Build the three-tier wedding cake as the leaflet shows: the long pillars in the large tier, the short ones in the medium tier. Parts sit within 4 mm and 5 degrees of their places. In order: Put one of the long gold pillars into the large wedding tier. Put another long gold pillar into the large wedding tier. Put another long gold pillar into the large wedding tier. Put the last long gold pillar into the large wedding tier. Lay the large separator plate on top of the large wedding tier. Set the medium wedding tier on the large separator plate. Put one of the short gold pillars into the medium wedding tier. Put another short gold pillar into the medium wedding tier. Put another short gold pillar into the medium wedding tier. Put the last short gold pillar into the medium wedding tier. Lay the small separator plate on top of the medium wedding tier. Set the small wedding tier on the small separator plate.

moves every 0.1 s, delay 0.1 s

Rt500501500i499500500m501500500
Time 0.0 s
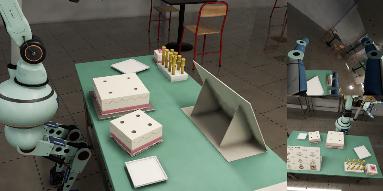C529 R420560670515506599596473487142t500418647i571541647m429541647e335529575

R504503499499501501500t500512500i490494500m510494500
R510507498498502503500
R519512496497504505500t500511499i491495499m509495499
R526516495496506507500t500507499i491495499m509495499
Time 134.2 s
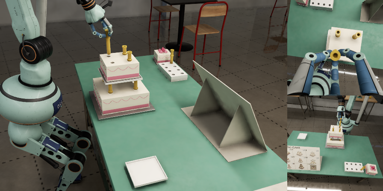C529 R450598583539589523500525403013t500485646i515508646m490505643e345528593

hold
Rt501509496m502498499
hold
hold
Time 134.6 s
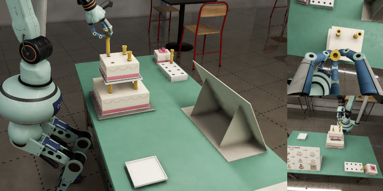C529 R450599583538589523500525403013t500485646i515508646m490505643e345528593

Rt501510495
hold
hold
R500503500t501509495
R500505500t501509496
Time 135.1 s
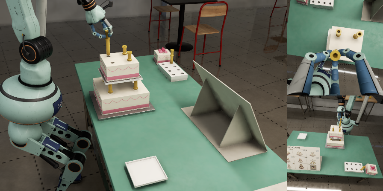C529 R450600583538589523500525403013t500485646i515508646m490505643e345528593

R500506500501500500500
R500507500t501510495m501498499
R500506500
R500505500
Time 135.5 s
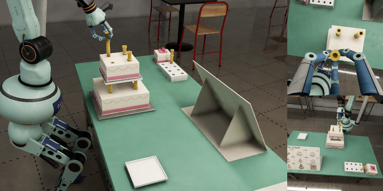C529 R450602583538589524500526403013t500485646i515508645m490505643e346528593

R500503500t501510496m501499500
hold
hold
hold
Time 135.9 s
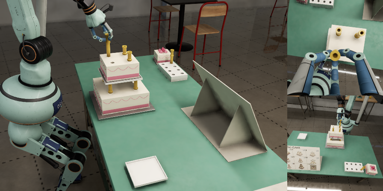C529 R450603583538589524500526403014t500485646i515508646m489505644e346528593

R500510500
R500521500
R500529500
R500530500
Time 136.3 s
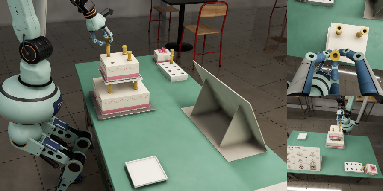C529 R450612583538589524500526403014t500485646i515508646m489505644e348527592

R499527500t501510495i489488492
R500520500
R500513500
R500508500
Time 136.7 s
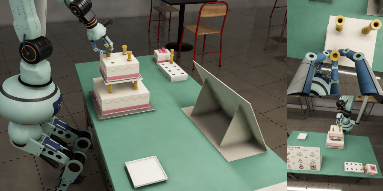C529 R450620583538589524500526403014t500485646i515508645m489505644e352527591

Rt501509495i490489493m502499499
hold
R500501500
Rt501510495
R500501500t501508497i492492495m501500500
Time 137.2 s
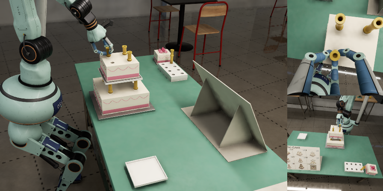C529 R450620583539589524500526403014t500484646i515508646m490505644e352527591

Rt500503499i497497499
Rt500499500i501501500m499501500
Rt500497500i503502500m497502500
Rt500495500i504502500m495503501
Rt500492500i506504500m492505502
Ri504503500m492505502
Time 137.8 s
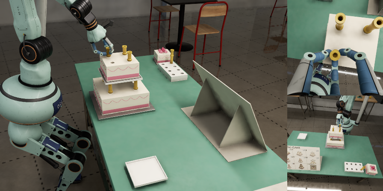C529 R450621583538589524500526403022t500480646i519510646m487507644e352527591

Ri502502501m493504502
hold
Ri500501501m498502501
Rm499501501
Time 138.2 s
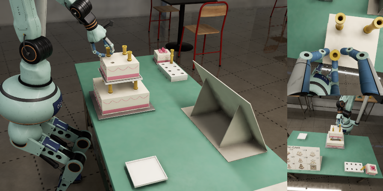C529 R450621583538589524500526403034t500475646i522513647m479512647e352527591

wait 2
R496489498
R493477496
R491470495
R492470497500500500500
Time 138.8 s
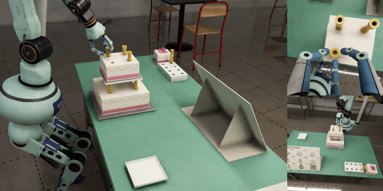C529 R448612582539589524500526403035t500475646i522513647m478512647e347528594

R500473507500499499500
R509478519501497499500
R519487529503495499500
R528497537504494498500
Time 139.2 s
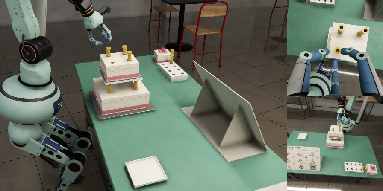C529 R449603587539588526503527404035t500475646i522513647m478512647e345528590

R533506540503495498500
R534511540503496498500
R534514538503496498500
R535517539503497498500
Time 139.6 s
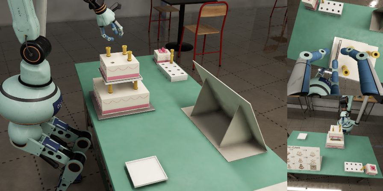C529 R463606603539587532510530405035t500475646i522513647m478512647e359526581

R534518537503497498500
R534519537502497498500
R534519537501498498500
R533520537501498498500
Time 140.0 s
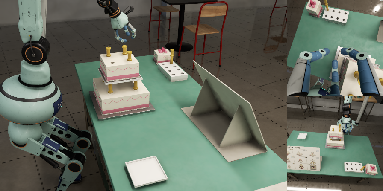C529 R478613620539585535515532407035t500475646i522513647m478512647e379527581

R532520537501498498500
R532521537501497497500
R532521537501497497500
R533521537501498497500
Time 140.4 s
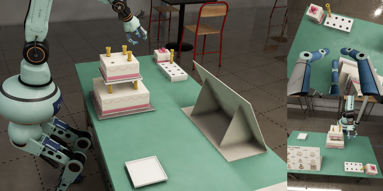C529 R492622636539584537519532407035t500475646i522513647m478512647e397532587

R533520537501498497500
R533521537501498497500
R533521537501498497500
R532521536501498496500
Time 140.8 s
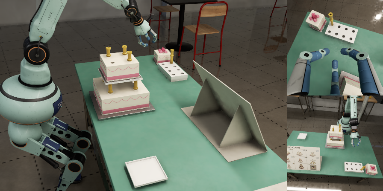C529 R507630652541583539523532408035t500475646i522513647m478512647e413541596

R532521537501498496500
R532522537501498497500
R532522537502499497500
R532522537502499496500
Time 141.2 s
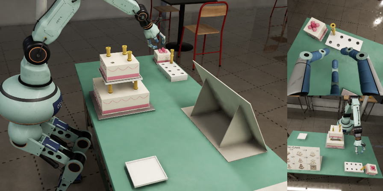C529 R521639668543581541527532409035t500475646i522513647m478512647e426554606

R531521535501498496500
R528520531501498496500
R521516524
R513509515501499498500
